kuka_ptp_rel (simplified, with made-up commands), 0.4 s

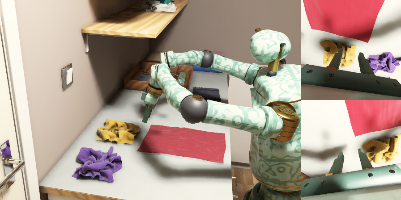R joints 114 23 -86 84 121 -112 98, 621 -97 130, 25 -1 -97, 1 100 0, 40. L joints 117 23 -91 84 121 -107 95, 620 97 128, 25 0 -97, 1 100 0, 43. Torso joints 193. Base. Camera 354 1313 740, 19 -90 -39, -98 -22 3

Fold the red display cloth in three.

R: PTP_REL {A1 0.01, A2 0.03, A3 0.00, A4 0.05, A5 0.01, A6 0.00, A7 0.02}
SET_base({forward -1.9, left 31.8, turn_left 0.04})
